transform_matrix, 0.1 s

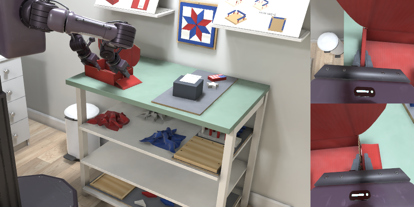R 573 -102 42, 64 6 -77, 11 -99 1, 12. L 546 121 25, 62 7 -78, 12 -99 0, 9. Base. Camera -592 -1503 730, 64 64 -42, 72 -69 4
right matrix: 0.760 0.110 0.640 0.573 0.091 -0.994 0.063 -0.102 0.643 0.011 -0.766 0.042; gripper: 0.012
left matrix: 0.772 0.122 0.624 0.546 0.097 -0.992 0.074 0.121 0.628 0.004 -0.778 0.025; gripper: 0.009
base: 0.000 0.000 0.000

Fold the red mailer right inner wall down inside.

right matrix: 0.766 0.112 0.634 0.572 0.083 -0.994 0.076 -0.101 0.638 -0.005 -0.770 0.026; gripper: 0.008
left matrix: 0.760 0.122 0.638 0.546 0.096 -0.992 0.076 0.120 0.642 0.004 -0.766 0.025; gripper: 0.008
